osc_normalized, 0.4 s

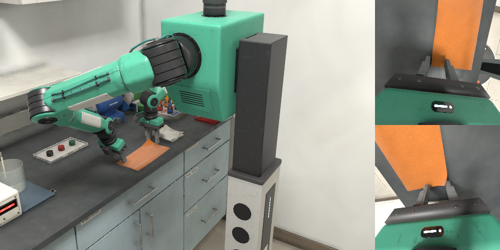R 490 -235 24, 0 -7 -100, 100 0 0, 42. L 495 -5 26, 0 -44 -90, -100 0 0, 38. Base. Camera -547 1127 832, 48 -78 -39, -85 -53 1

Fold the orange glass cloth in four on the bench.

[0.003, -0.003, 0.016, 0.000, 0.000, 0.000, 0.24, 0.004, 0.001, 0.034, 0.000, 0.000, 0.000, 0.24, 0.000, 0.000, 0.000]
